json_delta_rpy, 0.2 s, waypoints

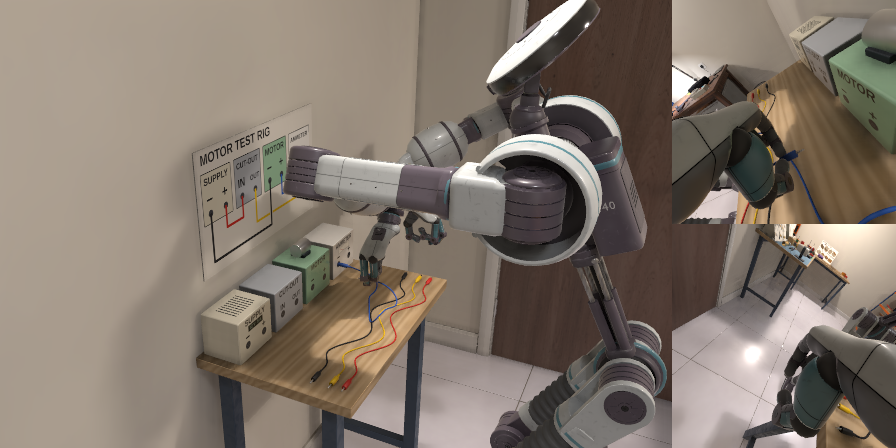R 487 -457 40, 0 0 -100, -100 0 0, 12, tips 24 35 133, 26 81 135, 9 54 93. L 516 -121 56, 0 0 -100, 9 -100 0, 0, tips 25 -45 133, 27 -70 135, 9 -56 79. Base. Camera -127 1365 931, 42 -82 -40, -89 -45 0

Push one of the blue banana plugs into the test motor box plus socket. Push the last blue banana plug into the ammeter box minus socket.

{"right": {"position": {"x": 0.1, "y": 0.2, "z": -0.3}, "rotation": {"roll": 0.0, "pitch": 0.1, "yaw": 0.0}, "thumb": {"thumb_x": -0.2, "thumb_y": -0.5, "thumb_z": 0.0}, "index": {"index_x": 0.3, "index_y": 0.3, "index_z": -0.3}, "middle": {"middle_x": 0.0, "middle_y": 0.0, "middle_z": 0.2}}, "left": {"position": {"x": 32.0, "y": -1.7, "z": -11.0}, "rotation": {"roll": -0.1, "pitch": 0.0, "yaw": 0.1}, "thumb": {"thumb_x": 1.1, "thumb_y": -7.2, "thumb_z": -3.3}, "index": {"index_x": 1.1, "index_y": 6.8, "index_z": -3.5}, "middle": {"middle_x": 0.0, "middle_y": -0.1, "middle_z": 0.0}}}
